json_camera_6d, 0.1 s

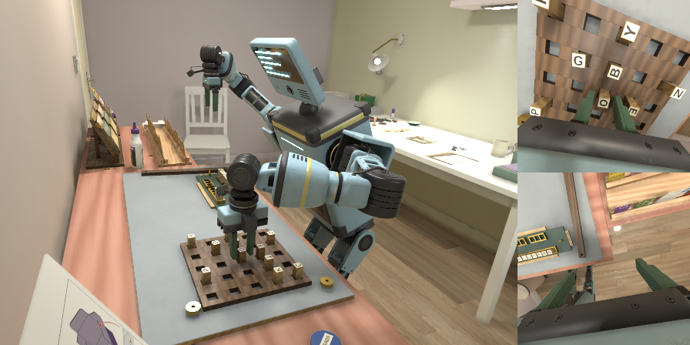R -202 -284 1471, -4 94 35, -39 -33 86, 110. L -42 193 845, -5 94 35, 89 -12 45, 33. Base. Camera 1509, 4 -94 -35
{"right": {"position": [-0.202, -0.284, 1.471], "rotation": [-0.921, 0.096, -0.377, -0.387, -0.335, 0.859], "gripper": 0.110}, "left": {"position": [-0.042, 0.193, 0.845], "rotation": [-0.460, -0.330, 0.824, 0.887, -0.123, 0.446], "gripper": 0.033}, "base": [0.000, 0.000, 0.000]}

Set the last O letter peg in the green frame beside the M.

{"right": {"position": [-0.202, -0.284, 1.471], "rotation": [-0.921, 0.097, -0.377, -0.387, -0.335, 0.859], "gripper": 0.110}, "left": {"position": [-0.042, 0.193, 0.845], "rotation": [-0.460, -0.322, 0.827, 0.887, -0.126, 0.445], "gripper": 0.000}, "base": [0.000, 0.000, 0.000]}
